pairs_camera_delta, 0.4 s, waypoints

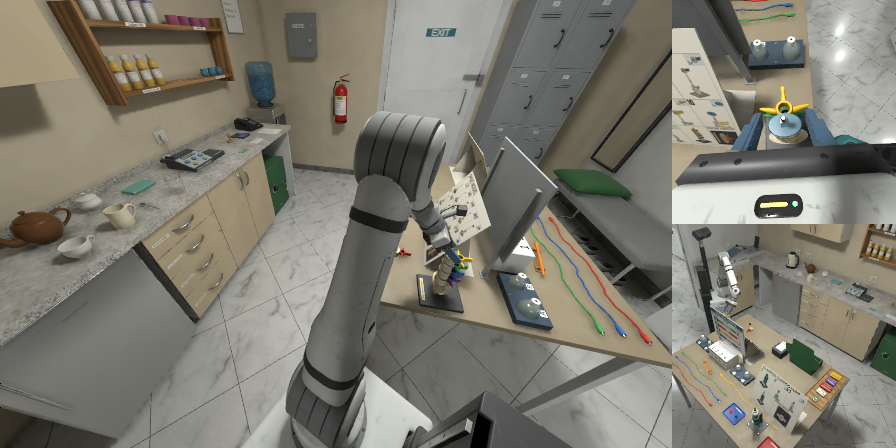R 375 89 710, 66 65 37, -18 62 -76, 58. Base. Head -52 39. Camera 743, 0 -77 -63

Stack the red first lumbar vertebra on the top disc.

position x=-9 y=-3 z=-1 rotation rx=+0.0 ry=+0.0 rz=+0.1 grip=-1 | head pan=-0.1 tilt=+0.0
